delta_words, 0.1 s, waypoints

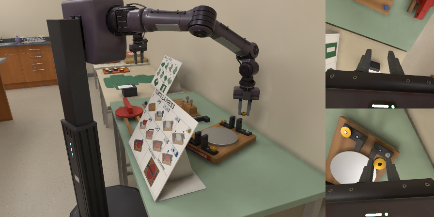R 372 439 1036, -1 100 1, 97 1 -25, 26. L -168 296 1621, -1 100 0, -83 -1 -56, 35. Base. Camera 1396, -1 37 93, 100 2 0

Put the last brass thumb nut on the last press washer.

R right 22 down 45 near 28 ccw 7 close 26 L down 1 tipaway 0 B500501500
